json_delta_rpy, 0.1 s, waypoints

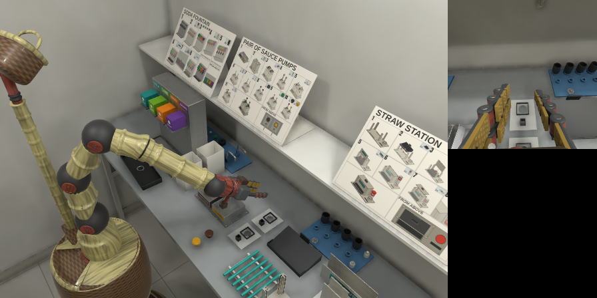R 613 -319 255, 78 -2 -62, -2 -100 0, 41. Base. Camera -144 -1072 1398, 46 60 -65, 78 -62 -2

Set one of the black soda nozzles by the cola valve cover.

{"arm": {"position": {"x": 64.2, "y": -63.8, "z": -40.0}, "rotation": {"roll": 0.3, "pitch": 0.6, "yaw": -0.3}}, "base": {"forward": 0.4, "left": -0.5, "turn_left": 0.0}}
